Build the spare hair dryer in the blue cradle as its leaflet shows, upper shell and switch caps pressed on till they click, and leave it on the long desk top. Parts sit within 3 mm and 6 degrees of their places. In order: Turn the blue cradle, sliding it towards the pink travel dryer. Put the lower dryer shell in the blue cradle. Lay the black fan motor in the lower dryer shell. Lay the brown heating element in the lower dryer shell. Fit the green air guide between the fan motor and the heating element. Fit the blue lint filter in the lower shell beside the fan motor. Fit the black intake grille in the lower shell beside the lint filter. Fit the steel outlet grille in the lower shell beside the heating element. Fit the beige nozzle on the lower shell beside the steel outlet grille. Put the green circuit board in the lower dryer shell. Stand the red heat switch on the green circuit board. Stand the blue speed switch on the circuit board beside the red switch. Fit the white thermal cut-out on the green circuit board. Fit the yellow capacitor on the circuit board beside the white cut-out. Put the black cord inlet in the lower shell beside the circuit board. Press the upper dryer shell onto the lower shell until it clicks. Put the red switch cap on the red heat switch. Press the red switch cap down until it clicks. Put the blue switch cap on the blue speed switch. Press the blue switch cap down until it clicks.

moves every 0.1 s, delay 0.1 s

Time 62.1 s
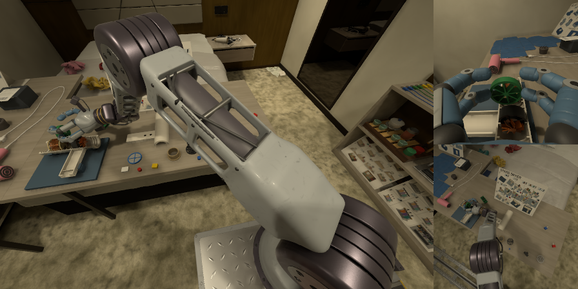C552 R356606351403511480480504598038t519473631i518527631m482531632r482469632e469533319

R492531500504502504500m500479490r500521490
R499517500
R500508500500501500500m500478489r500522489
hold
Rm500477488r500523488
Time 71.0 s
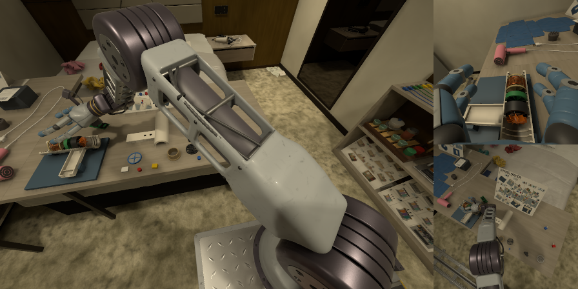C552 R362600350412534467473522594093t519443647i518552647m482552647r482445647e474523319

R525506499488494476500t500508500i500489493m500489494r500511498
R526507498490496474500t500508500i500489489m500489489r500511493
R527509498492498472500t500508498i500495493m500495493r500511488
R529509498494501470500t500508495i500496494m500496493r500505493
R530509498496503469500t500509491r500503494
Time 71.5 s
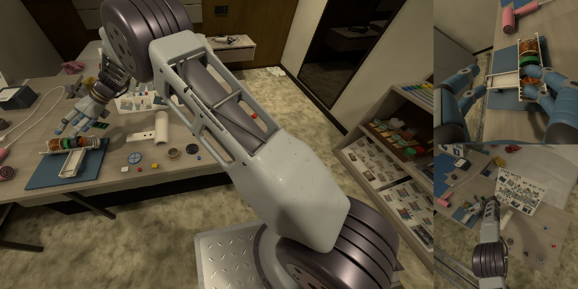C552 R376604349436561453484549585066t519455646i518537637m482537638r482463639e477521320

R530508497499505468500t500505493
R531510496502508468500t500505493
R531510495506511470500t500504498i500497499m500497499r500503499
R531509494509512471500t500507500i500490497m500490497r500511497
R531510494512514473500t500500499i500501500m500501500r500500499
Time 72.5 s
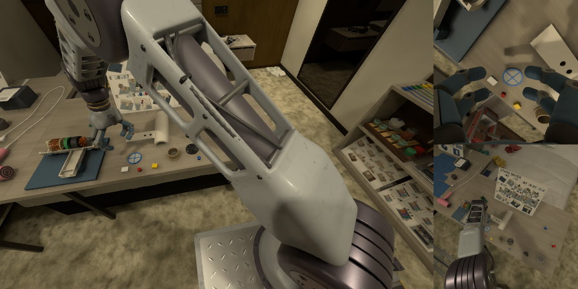C552 R408619346497599488555512582054t519465635i518535635m482535634r482465634e476507306

R507524497506504497500
R503511498
hold
R500500500
hold
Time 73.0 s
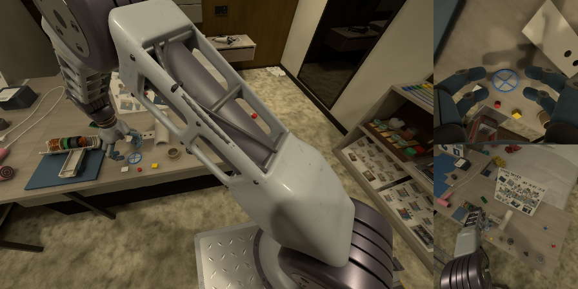C552 R412629345503600498562500579054t519465635i518535635m482535635r482465635e473508304

R500502500500502500500
R500504500500504500500
R500508500500506500500
R500511501500506500500
R500513501500504500500
R500513500500502500500
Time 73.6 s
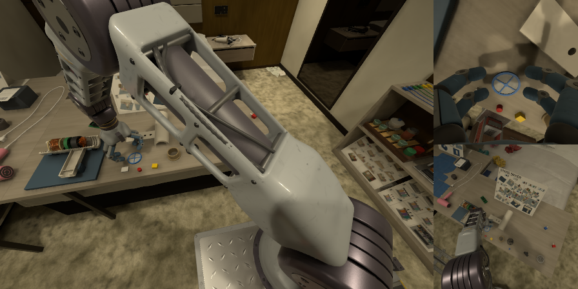C552 R412633345503600498568500574054t519465635i518535635m482535635r482465635e472511305

R500511500
R500509500
R500507500
R500505500
R500504500t500504496i500497496m500497496r500503496
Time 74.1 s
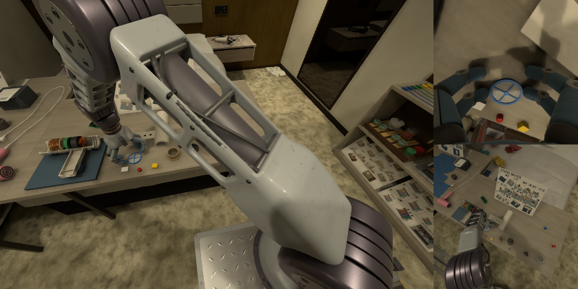C552 R412637345502600498569500573054t519465635i518535634m482535635r482465635e471513306

R500505500t500506496i500494496m500495496r500505496
Rr500505497
Rt500502499i500495499m500501500r500499500
Ri500496500r500499501
hold
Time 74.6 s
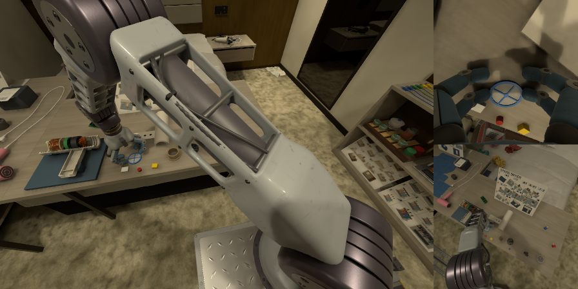C552 R412638345502600498568500573043t519471630i518530630m482532631r482468631e470514306

R500500500t500502500
R500499500t500505499i500497499m500495499r500504499
Rt500506499i500495498m500493498r500507498
R500498500
R500498500
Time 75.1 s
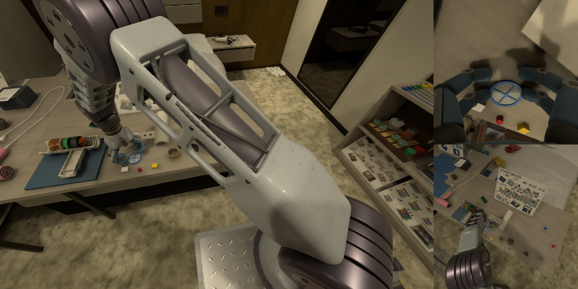C552 R412638345503600498568500573033t519476630i518524629m482531631r482468631e470514306

R500498500m500494498r500506498
R500498500t500501499i500498499m500493498r500507498
Rt500502499i500497499m500492498r500508498
Ri500497499m500491497r500509497
Rt500502500i500497499m500490497r500510497
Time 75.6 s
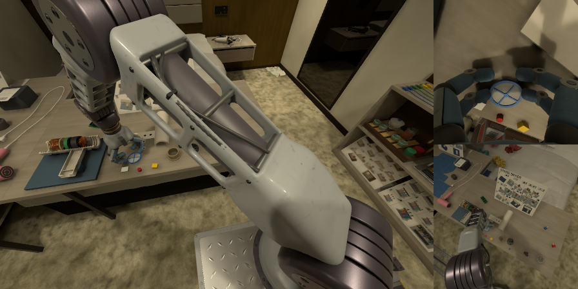C552 R412637345503600498568500573025t519479629i518520628m482531631r482469631e471513306

Rt500495502i500507503m500495499r500505499
R500497500t500494502
R500491500m500494499r500506499
R499480500499499500500m500493499r500507499
R497468501497498501500m500492498r500508498
R493464503492494503500m500491498r500509498
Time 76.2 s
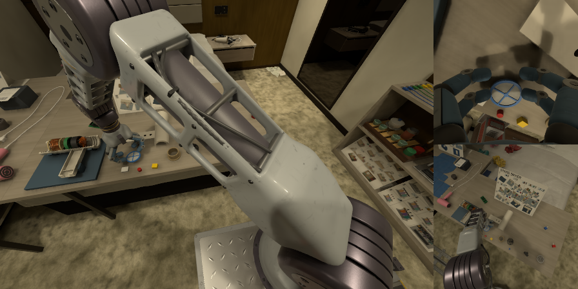C552 R412631345502600497568501573038t519473631i518527631m482531632r482469632e473509305

R487469505485489506500r500510497
R482478506481486510500m500490497
R480485506480484515500m500489497r500511497
R479490506481484519500m500488496r500512496
R480492506483486522500m500487496
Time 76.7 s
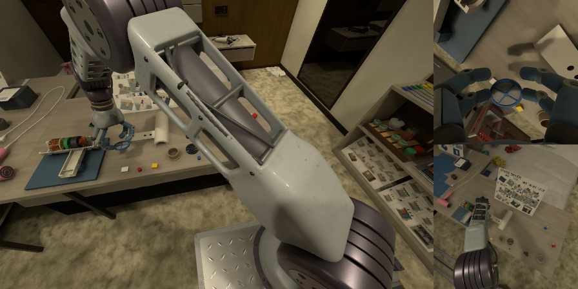C552 R405619347492596472551528582038t519473631i518527631m482531632r482469632e475513312

R480493506485487525500m500487495r500513495
R480493506488489528500m500486495r500514495
R481494505491491529500m500485495
R481493505495493531500m500485494r500515494
R482494504497496531500m500484494r500516494
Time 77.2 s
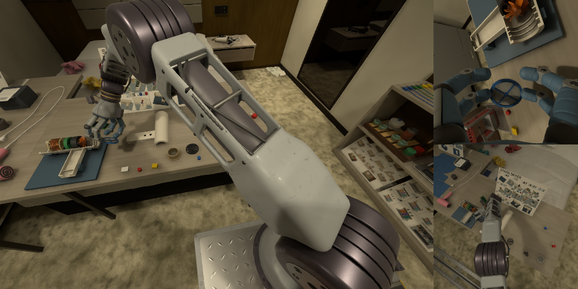C552 R393613349459573445507562578038t519473631i518527631m482531632r482469632e478524324

R483494504500498531500m500483493r500517493
R483495503503500530500
R483495503506502529500m500482492r500518492
R484494503507504527500m500481492r500519492
R485495503509506526500m500480491
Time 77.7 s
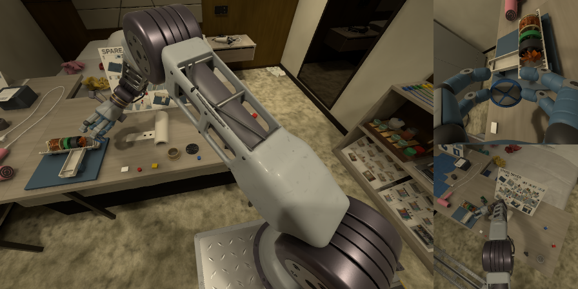C552 R382609351428545447473552581038t519473631i518527631m482531632r482469632e480526327

R486495502511507524500r500520491
R486495501512509523500m500479490
R486495501513510521500r500521490
R486495501514511519500m500478489r500522490
R486499501515512517500m500477489r500522489
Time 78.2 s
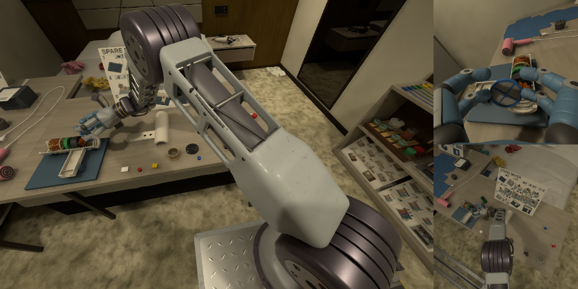C552 R375607352410523464470525592038t519473631i518527631m482531632r482469632e479526325

R488509501514511514500m500477488r500523489
R492518501510509510500m500476488r500524488
R495522501505505506500m500476487
R498520500502502502500m500475487r500525487
R500511501
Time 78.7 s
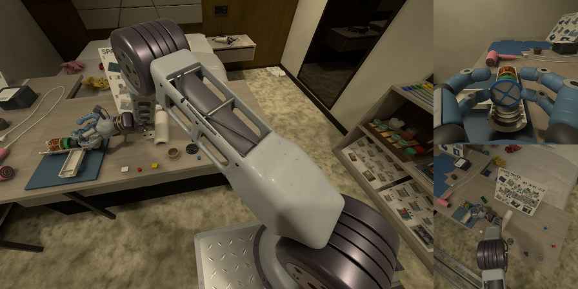C552 R370613354402508482482500598038t519473631i518527631m482531632r482469632e473533324

Rm500474486r500526486
hold
Rm500473485r500527485
R500501499r500528485
R500502499500500501500m500472484r500528484
R499503500r500529484
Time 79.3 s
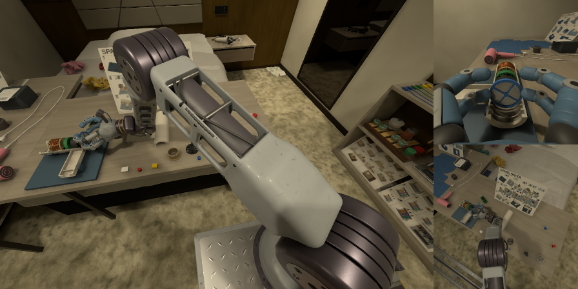C552 R370614353402507483483500598038t519473631i518527631m482531632r482469632e473534324

R499503500m500471484
R500503500m500471483r500529483
R500504500m500470483r500530483
R501504501
R502504500m500469483r500531483
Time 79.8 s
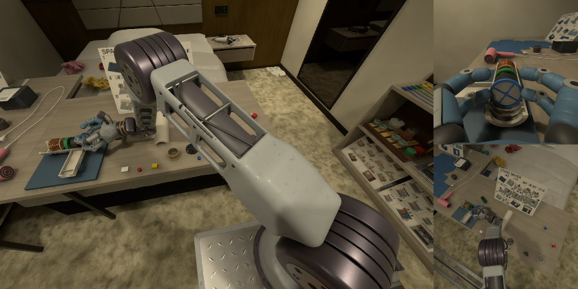C552 R370616353402507483483500598038t519473631i518527631m482531632r482469632e472536325

R503504500
R502505500r500532482
R501505501m500468482
R500505501
R500504500
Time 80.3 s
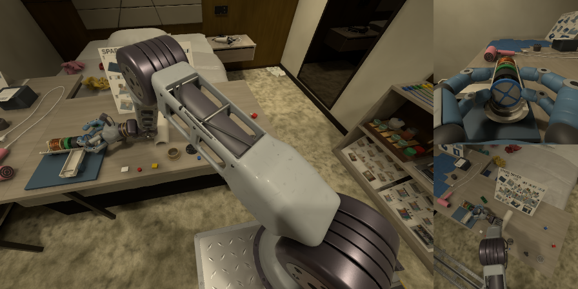C552 R370619354402507483483500598038t519473631i518527631m482531632r482469632e472537325

hold
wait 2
Rt500497500i500503500m500499499r500502499
Rt500494502i500507502m500502501r500498501
Rt500491507i500509506m500507506r500493506
Rt500490511i500511511m500510511r500490511
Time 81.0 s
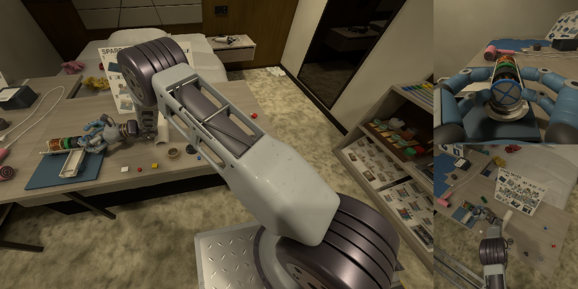C552 R370619354402507483483500598043t519470631i518529631m482532632r482469632e472538325

Rt500489513i500508512m500515515r500484515
Rt500489510i500511510m500510510r500489510
Rt500488505i500508505m500509504r500491504
Rt500488501i500512502m500508500r500490500
Rt500489500i500512501m500510500r500485500
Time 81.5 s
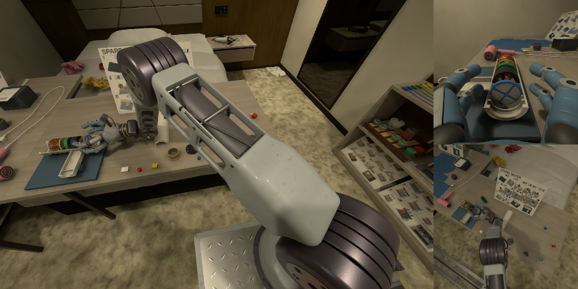C552 R370619354402507483483500598077t519453647i518546646m482548647r482452647e472538325

Rt500489499i500513500m500511500r500482499
Rt500489500i500513500m500511500r500481498
Rt500489500i500512500m500511500r500481497
Rt500489500i500511500m500511500r500482496
Rt500492500i500509500m500509500r500486496
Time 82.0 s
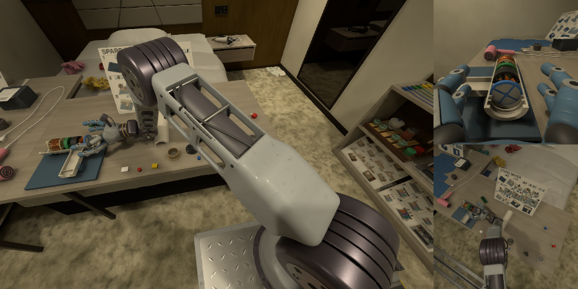C552 R370619354402507483483500598118t519433647i518567647m482566647r482425645e472538325

Rm500506500r500500501
Rr500508503
Rt500501500i500499500m500499500r500510504
R502494500500500499500t500507500i500495500m500495500r500510502
R505485500500500498500t500510500i500492500m500492500r500510501
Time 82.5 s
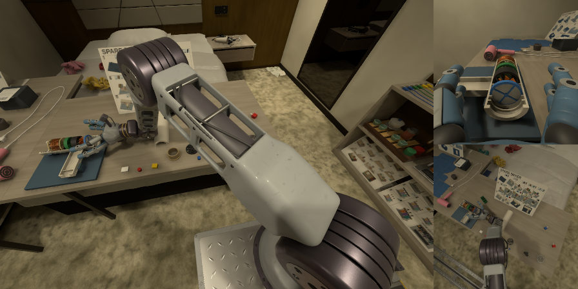C552 R370619353402507483483500598126t519427647i518573647m482574647r482424645e472538325

R518482500501499492500t500511500i500490500m500490500r500511501
R536487499503498484500t500508500i500490500m500490500r500511500
R552490499505497477500t500506500i500489500m500489500r500511500
R560493498506496473500t500505500i500489500m500490500r500511500
R563495498506495471500t500505500i500489500m500489500r500511500
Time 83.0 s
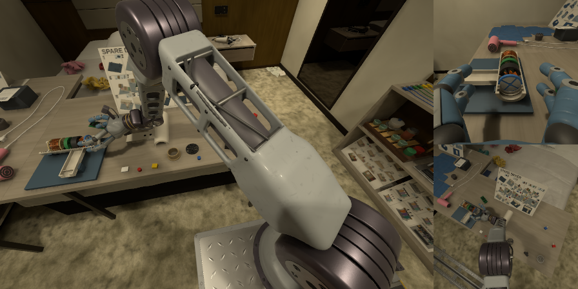C552 R387613353407532481480500598100t519442647i518557647m482557647r482442647e485513323

R563496498506495471500t500505500i500489500m500489500r500511500
R560496499507496473500t500506500i500489496m500489498r500511498
R556496498507497474500t500507500i500489492m500489493r500511493
R552497498506497476500t500508499i500491490m500489488r500512488
R549497499506496477500t500509496i500495493m500496493r500505493
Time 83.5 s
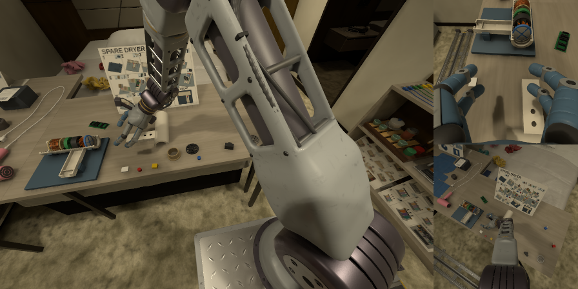C552 R416612352430569482474500597076t519450647i518541643m482542645r482457645e498496316

R546497499506496478500t500509493i500497495m500497494r500503494
R545497499506497479500t500508491
R544500499506498479500t500505493
R545504498507497479500t500504494
R545511498507497478500t500502502i500496499m500496499r500505499
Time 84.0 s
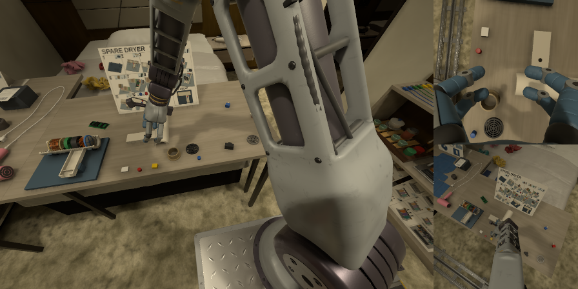C552 R441611352461591487469500595056t519463638i518535635m482535635r482465635e506485307

R546520499507497478500t500498503i500500499m500500499r500501500
R543529499507497480500t500500499m500501500
R538533499507498483500i500502500r500498500
R528531499505498487500
R518525499503499490500
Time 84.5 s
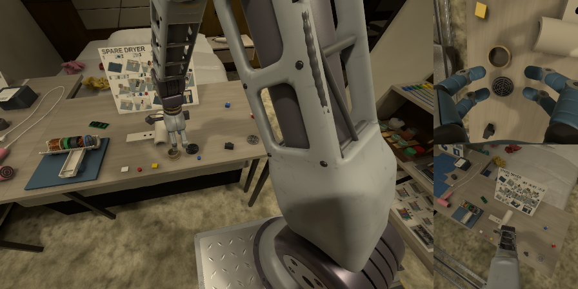C552 R465622351494600498464500593054t519465636i518535634m482535635r482466635e505485306

R510516499502499494500
hold
hold
hold
R500503500
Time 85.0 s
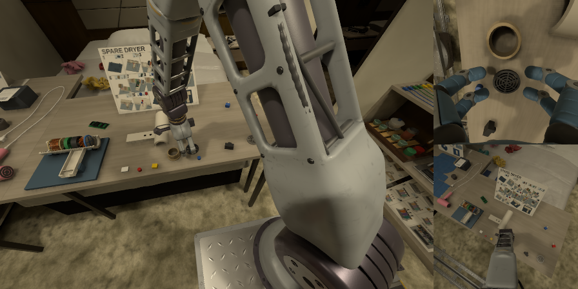C552 R470629351503600501463500593054t519465635i518535634m482535635r482465634e502488308

R501507501500499500500
R501510501
R500512501500499500500
R500512500
R500512500
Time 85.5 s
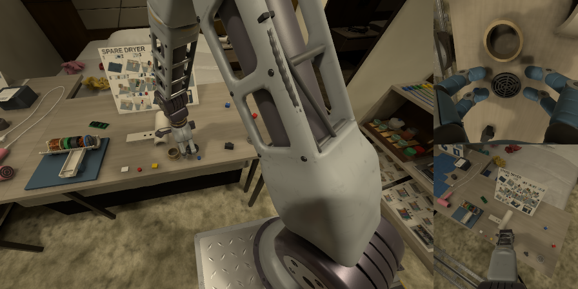C552 R470634351503600501461500592054t519465635i518535634m482535635r482465634e500491311

R500510500
R500508500
R500505500
R500504500t500502498i500498498m500498498r500502498
R500505500t500505496i500495496m500495496r500505496
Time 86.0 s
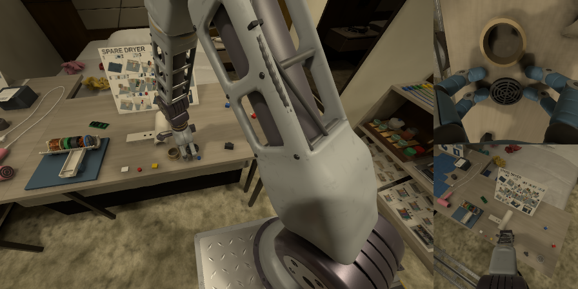C552 R470637351503600501461500592054t519465634i518535634m482535635r482465634e499493313

hold
R500504500i500495498m500501500r500499500
Ri500496500r500499501
R500501500t500501500
R500500500t500502500
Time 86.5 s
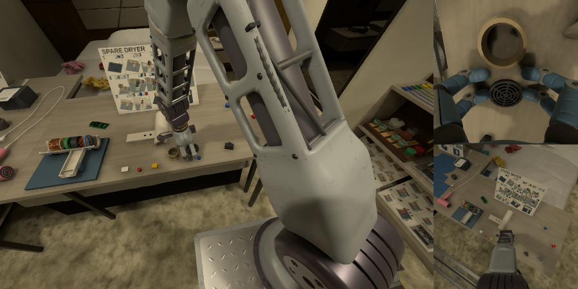C552 R470638352503600502461500592043t519470630i518528630m482533632r482467632e498493313

Rt500503500r500500501
R500499500t500505499i500496498m500495498r500506498
Ri500495498m500493498r500508498
R500498500t500503499r500507498
R500498500
Rt500501500i500498500m500494499r500506499
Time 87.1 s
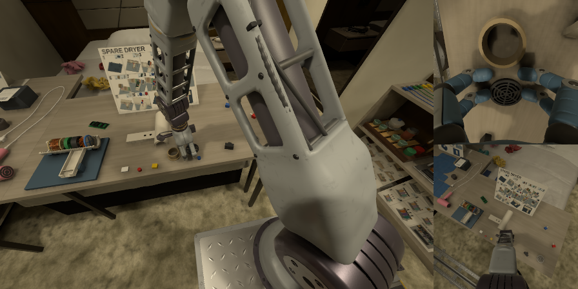C552 R470637351503600502461500592032t519476629i518523629m482531631r482469631e499493313

R500499500t500501499i500498499m500493498r500507498
Rt500502500i500497499m500492498
Rt500502499i500497499m500491497r500509497
Rt500502500i500497499
R500499500t500502499i500497499m500490496r500510496
R500492500t500495502i500508503m500495499r500505499
R499484500
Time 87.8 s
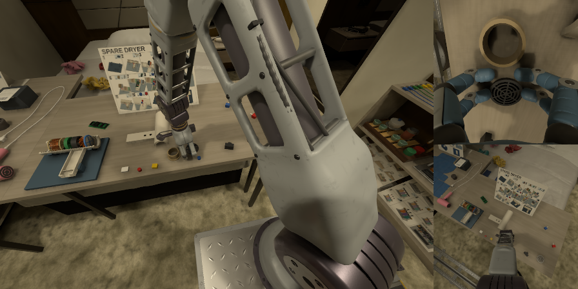C552 R470637351503600501461500592024t519479629i518519627m482531632r482469631e499493312

R492473500498500504500i500508503m500494499r500506499
R483466501497501507500m500493498r500507498
R471466501495502512500m500492498r500508498
R461474501493503517500m500491498r500509498
R456483502492503520500m500490497r500509497
